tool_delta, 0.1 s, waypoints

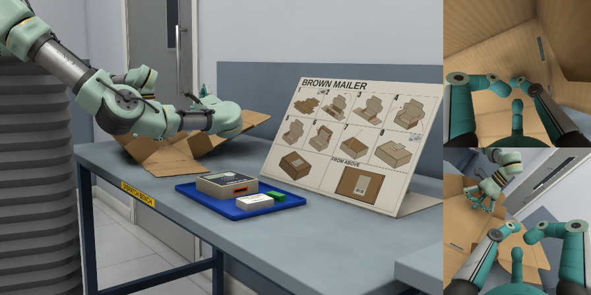R -74 148 1366, -36 -5 93, 88 -33 33, 10, tips 0 0 147, 17 10 109, -17 10 108. L -250 312 1551, 4 100 -6, -52 7 85, 14, tips 0 -7 144, 16 -9 108, -17 -9 109. Base. Camera 1125, 0 20 98, 100 0 0

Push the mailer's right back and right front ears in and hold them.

R499502500501500500500t500500500i499500501m500499500 L504504515498501500513t500534513i500500500m501500500 B500500500
